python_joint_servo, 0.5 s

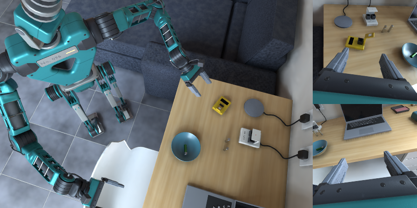R joints 45 16 -33 75 -124 47 -23, 664 -52 134, 64 62 -45, 69 -72 1, 94. L joints -46 61 39 121 -150 48 48, 411 526 130, 76 31 -57, 39 -92 1, 80. Torso joints 139. Camera 685 121 1047, -31 17 -93, 47 88 0
right.servo_j([0.782, 0.285, -0.581, 1.308, -2.163, 0.812, -0.397])
right.gripper.move(0.094)
left.servo_j([-0.805, 1.059, 0.682, 2.113, -2.616, 0.833, 0.842])
left.gripper.move(0.080)
torso.move(0.139)

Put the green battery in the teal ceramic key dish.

finish()
